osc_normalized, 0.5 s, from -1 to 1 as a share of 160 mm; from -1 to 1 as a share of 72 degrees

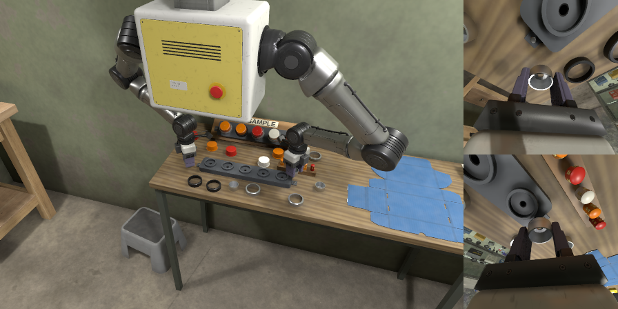R 221 -257 70, 0 0 -100, 87 -50 0, 39. L 162 180 57, 0 0 -100, -79 -61 0, 39. Base. Camera -797 -351 914, 75 26 -61, 32 -95 -1

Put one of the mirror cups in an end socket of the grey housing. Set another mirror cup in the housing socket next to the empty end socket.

[-0.040, 0.614, -0.005, 0.000, 0.000, 0.000, 0.30, 0.252, -0.416, 0.068, -0.006, -0.002, -0.156, 0.33, 0.000, 0.000, 0.000]
